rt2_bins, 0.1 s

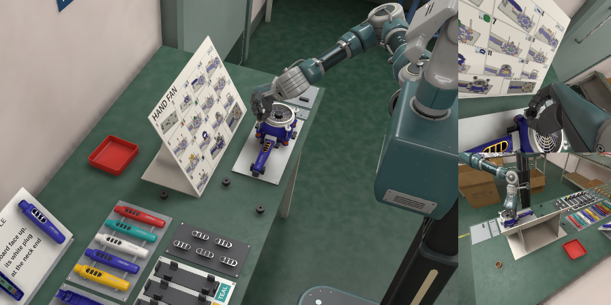R 469 -314 857, 1 0 -100, 78 -62 1, 17, tips 15 31 124, 24 63 126, 6 63 125, -10 43 56, -22 42 51. Base. Camera 184 906 1963, 21 -66 -72, -94 -35 5

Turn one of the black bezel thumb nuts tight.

0 128 128 128 129 128 90 248 128 128 128 128 128 128 128 128 128 128 128 128 128 128 128 128 128 128
